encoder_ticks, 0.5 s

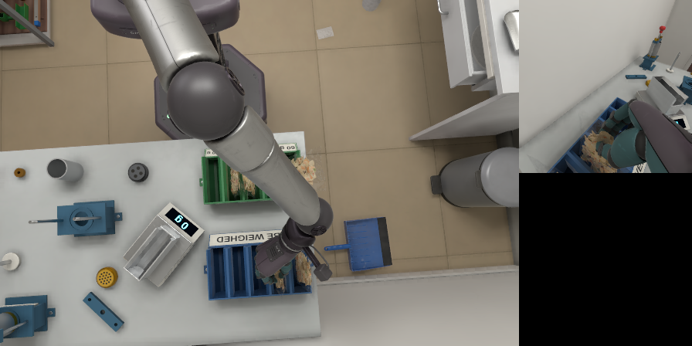R joints -23 78 17 64 94 -56 -10, 686 230 164, 47 15 -87, 31 -95 0, 5, tips 15 39 124, 20 59 125, 4 59 125, -13 55 122, -28 57 109. Torso joints 859. Base. Camera 522 196 1037, -10 1 -99, 6 100 0
1788,2933,2242,2771,3123,1412,1933,5,15,39,124,20,59,125,4,59,125,-13,55,122,-28,57,109,859,0,0,2048

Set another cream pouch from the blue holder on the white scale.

1809,2822,2274,2835,3156,1377,1879,0,16,43,123,21,57,124,4,58,125,-13,55,122,-28,57,109,859,0,0,2048
